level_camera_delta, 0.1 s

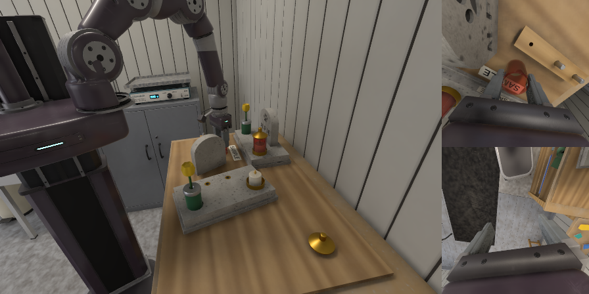R -370 112 122, 0 100 0, 87 0 50, 94. L -24 395 763, 0 100 0, -52 0 85, 48. Base. Camera 460, -3 48 88, 100 7 0

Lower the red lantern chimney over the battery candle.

R500500500500500500500 L501491500500500500495 B500500500
